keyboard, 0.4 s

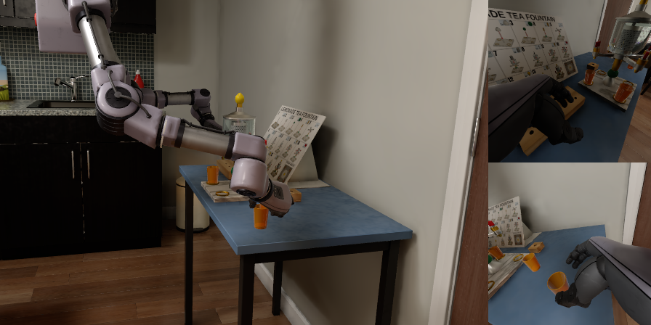R 71 362 1145, -23 65 73, 96 0 29, 58, tips 15 10 125, 24 83 125, 5 83 125, -11 40 66, -27 38 60. L -109 338 1786, -14 78 -61, -98 0 22, 52, tips 15 -13 124, 23 -80 125, 5 -80 125, -11 -40 66, -27 -38 59. Base. Camera 440, 1 21 98, 100 -3 0

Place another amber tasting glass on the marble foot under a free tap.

R> a9 f11 w25 L> x1
